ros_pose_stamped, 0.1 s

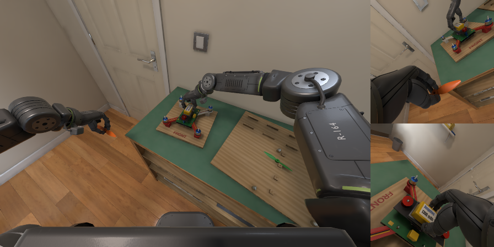R 619 -17 111, 0 0 -100, 43 90 1, 30, tips 13 17 105, 20 59 105, 5 59 105, -9 36 47, -18 35 43. L 429 323 171, 0 -1 -100, -96 28 0, 9, tips 13 -27 104, 20 -48 105, 5 -50 105, -9 -36 47, -18 -35 43. Base. Head 0 50. Camera 131 2 565, 64 0 -77, 0 -100 0
right_pose: {position: {x: 0.6186, y: -0.0171, z: 0.1108}, orientation: {x: 0.223, y: 0.975, z: 0.003, w: 0.001}}
right_gripper: {position: 0.0300}
right_thumb: {thumb_x: 0.0129, thumb_y: 0.0167, thumb_z: 0.1050}
right_index: {index_x: 0.0199, index_y: 0.0592, index_z: 0.1055}
right_middle: {middle_x: 0.0052, middle_y: 0.0593, middle_z: 0.1051}
right_ring: {ring_x: -0.0090, ring_y: 0.0361, ring_z: 0.0472}
right_little: {little_x: -0.0184, little_y: 0.0351, little_z: 0.0426}
left_pose: {position: {x: 0.4288, y: 0.3229, z: 0.1714}, orientation: {x: 0.601, y: -0.800, z: 0.002, w: 0.002}}
left_gripper: {position: 0.0094}
left_thumb: {thumb_x: 0.0127, thumb_y: -0.0270, thumb_z: 0.1043}
left_index: {index_x: 0.0196, index_y: -0.0476, index_z: 0.1050}
left_middle: {middle_x: 0.0050, middle_y: -0.0502, middle_z: 0.1050}
left_ring: {ring_x: -0.0086, ring_y: -0.0360, ring_z: 0.0469}
left_little: {little_x: -0.0183, little_y: -0.0352, little_z: 0.0427}
base: {forward: 0.0000, left: 0.0000, turn_left: 0.000}
head: {pan: 0.002, tilt: 0.871}

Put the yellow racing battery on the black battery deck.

right_pose: {position: {x: 0.6187, y: -0.0174, z: 0.1110}, orientation: {x: 0.223, y: 0.975, z: 0.002, w: 0.002}}
right_gripper: {position: 0.0316}
right_thumb: {thumb_x: 0.0129, thumb_y: 0.0163, thumb_z: 0.1048}
right_index: {index_x: 0.0201, index_y: 0.0599, index_z: 0.1054}
right_middle: {middle_x: 0.0051, middle_y: 0.0601, middle_z: 0.1050}
right_ring: {ring_x: -0.0092, ring_y: 0.0364, ring_z: 0.0471}
right_little: {little_x: -0.0181, little_y: 0.0351, little_z: 0.0426}
left_pose: {position: {x: 0.4290, y: 0.3228, z: 0.1714}, orientation: {x: 0.601, y: -0.800, z: 0.002, w: 0.002}}
left_gripper: {position: 0.0000}
left_thumb: {thumb_x: 0.0136, thumb_y: -0.0360, thumb_z: 0.1015}
left_index: {index_x: 0.0186, index_y: -0.0432, index_z: 0.1036}
left_middle: {middle_x: 0.0049, middle_y: -0.0466, middle_z: 0.1037}
left_ring: {ring_x: -0.0087, ring_y: -0.0362, ring_z: 0.0469}
left_little: {little_x: -0.0180, little_y: -0.0352, little_z: 0.0426}
base: {forward: -0.0001, left: -0.0001, turn_left: 0.000}
